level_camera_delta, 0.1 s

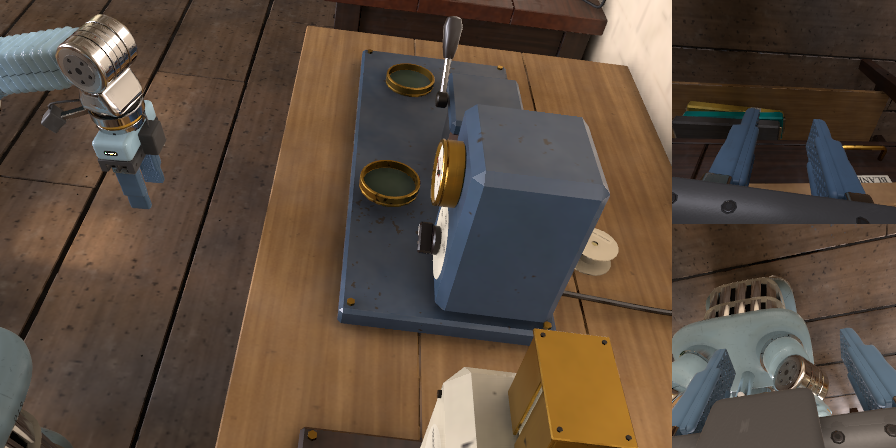R -364 684 379, 0 100 0, -7 0 -100, 94. L -206 679 768, 16 98 7, 17 -10 98, 42. Camera 1575, 7 68 73, 100 -10 0

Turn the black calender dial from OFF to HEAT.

R500500500500500500500 L522493494509511485495
